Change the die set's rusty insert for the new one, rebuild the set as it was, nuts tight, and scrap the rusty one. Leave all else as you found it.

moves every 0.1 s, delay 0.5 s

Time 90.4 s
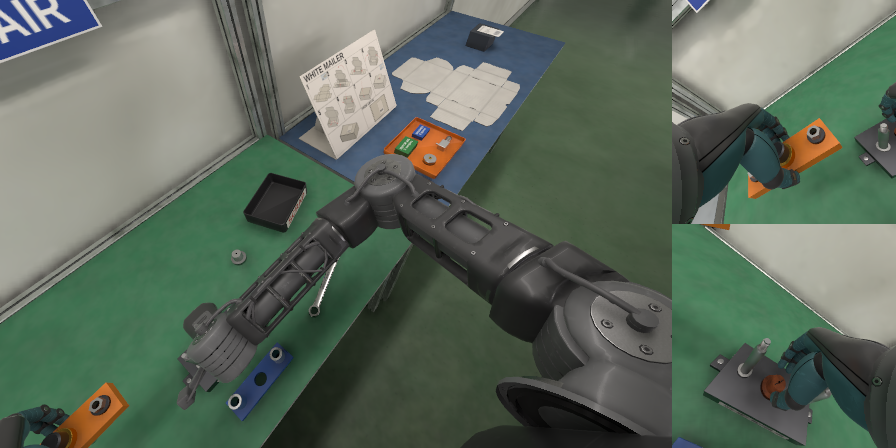C556 R436661285499600501423499563037t515521624i523573626m506573625r490540566e523595328 L403627242498600502579503438044t516485625i525426626m507426626r490457556e410583134

hold
Rt500499500
hold
hold
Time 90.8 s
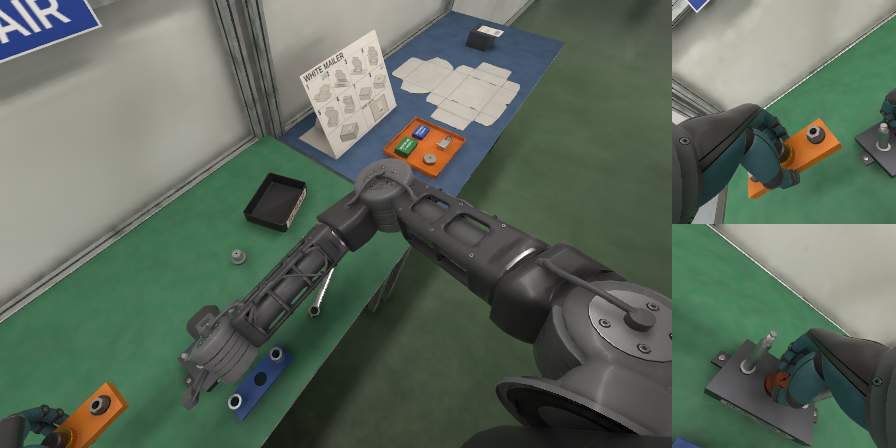C556 R436663284499600501423499563028t515526624i523568625m506569625r490540565e523596328 L403627242498600502579503438044t516485625i525426626m507426626r490457556e410583134

Rt500506500i500496500m500495500
Rt500505500
Rt500505500i500496500m500495500
Rt500499500i500496500m500495500
Rt500499500i500496500m500495500
Ri500496500m500495500
Ri500496500m500499500
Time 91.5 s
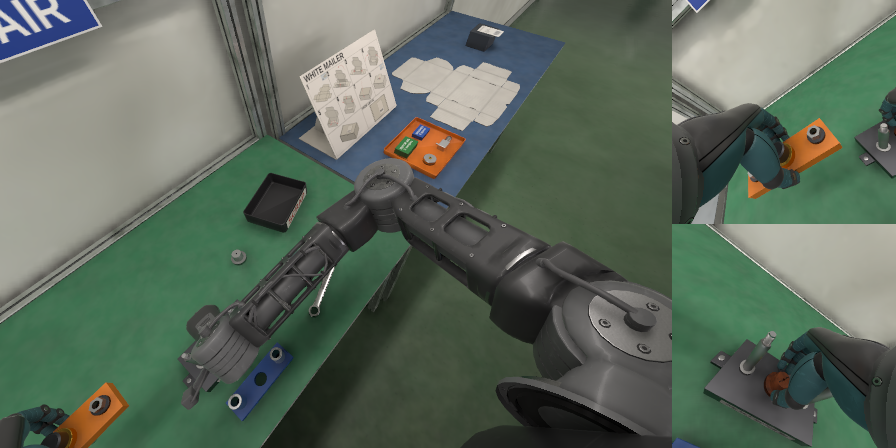C556 R436663285499600501423499563029t515525624i523569625m506569625r490540566e523596328 L403627242498600502579503438044t516485625i525426626m507426626r490457556e410583134

R500500500i500496501
Ri500496500
Rt500505499i500499499m500497499
Rt501511498i499496498m500494498r500500498
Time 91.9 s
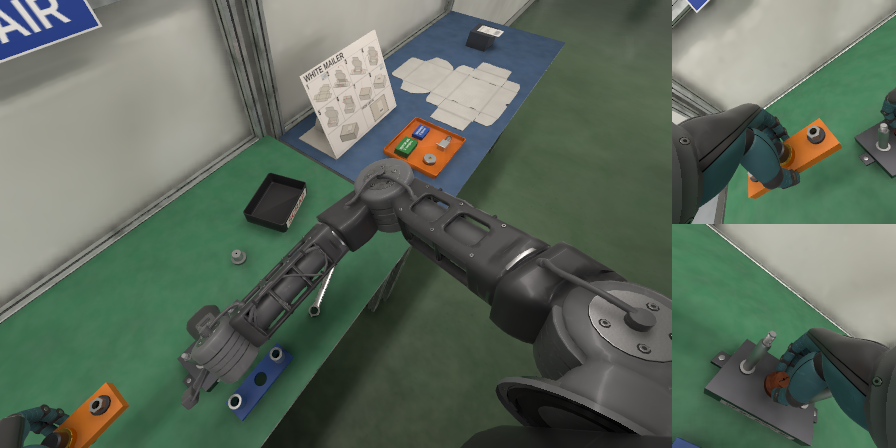C556 R436663285499600501423499563023t515525625i523564625m506563626r490540566e523596328 L403627242498600502579503438044t516485625i525426626m507426626r490457556e410583134

Rr500500497
Rt501511497i499495498m499494497
Rt500511497i499494498r500500497
Rr500500497
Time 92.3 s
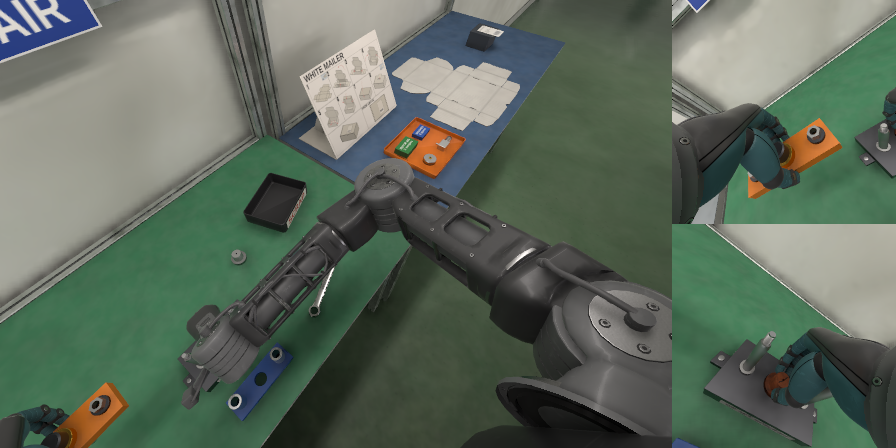C556 R436663285499600501423499563022t515525625i524561626m506563626r490540566e523596328 L403627242498600502579503438044t516485625i525426626m507426626r490457556e410583134

Rm500494498
Rr500500497
R499497501
R499492500
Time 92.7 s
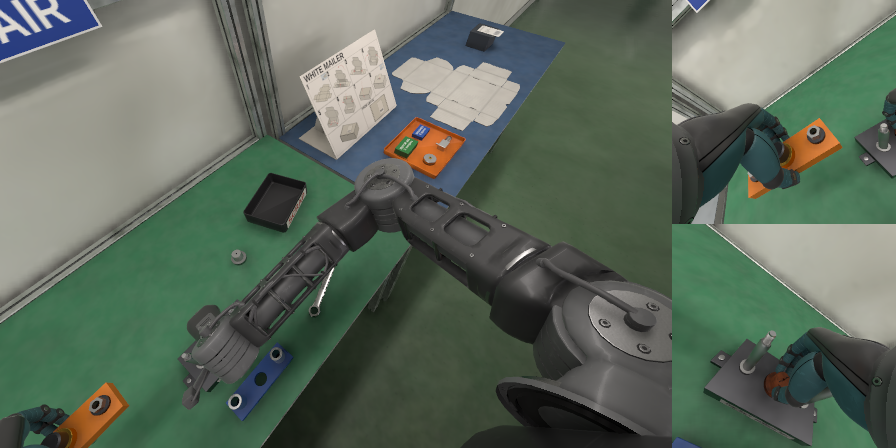C556 R436663285499600501423499563019t515527624i523561625m506562625r490540563e523596328 L403627242498600502579503438044t516485625i525426626m507426626r490457556e410583134

R499482500r500501498
R499471500e498485504
R499459502t501512497m500493497r500501498e499477507
R499450503t501514496i499493498m500492497r500501499
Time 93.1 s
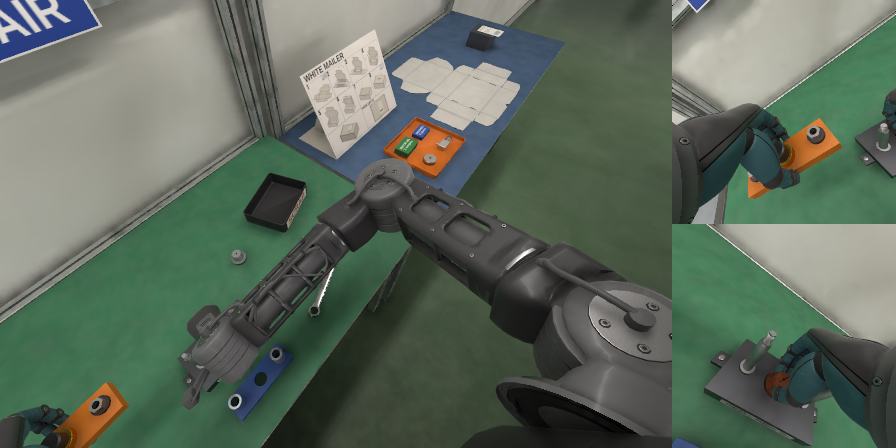C556 R436663285499600501423499563019t515527624i523561625m506562625r490540559e523596328 L403627242498600502579503438044t516485625i525426626m507426626r490457556e410583134

R501451511t501516496 Lt502466491m499518493
R504462522m499491496r500501499
R506476536i499492497
R508488548e532488516
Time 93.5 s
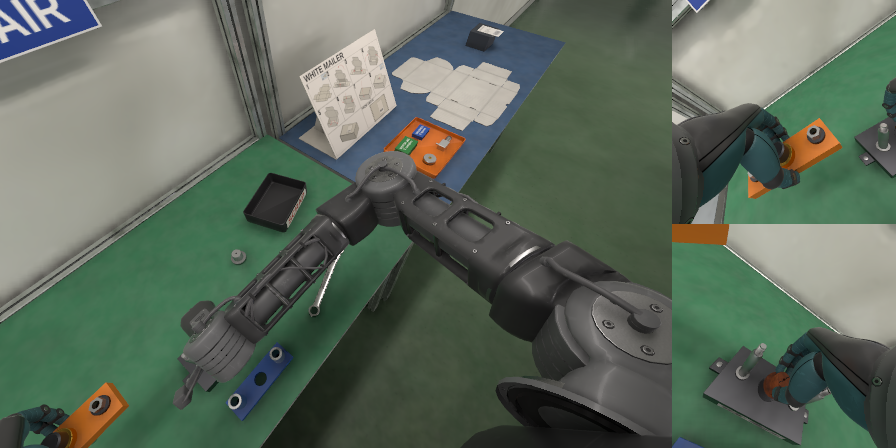C556 R436652285499600501423499563019t515527624i523561625m506562625r490541557e523590330 L403627242498600502579503438044t516485625i525426626m507426626r490457556e410583134

R510496554e536491515
R510499556e537493513
R510499556e535495510
R510499555e533495508
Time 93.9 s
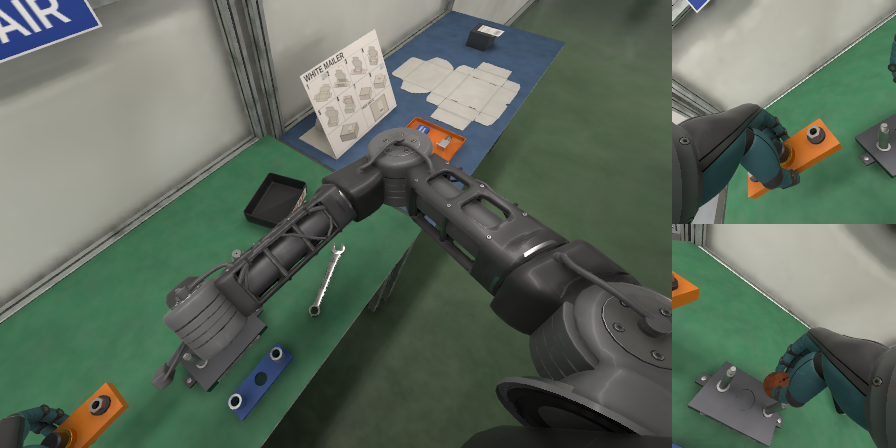C556 R438635293499600501423499563019t515528624i524561625m506561625r490543556e529583334 L403627242498600502579503438044t516485625i525426626m507426626r490457556e410583134

R510499555e530495506
R510499556
R509499556
R510500555
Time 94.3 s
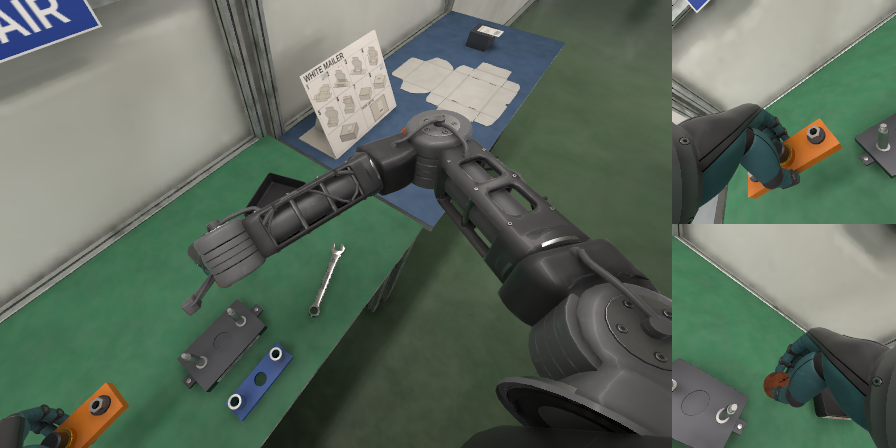C556 R443634316499600500423499563018t515527624i524560625m506561625r490543556e544580340 L403627242498600502579503438044t516485625i525426626m507426626r490457556e410583134

R510499555
R510499555t501517495i499494498
R509499555e508494501
R509500556
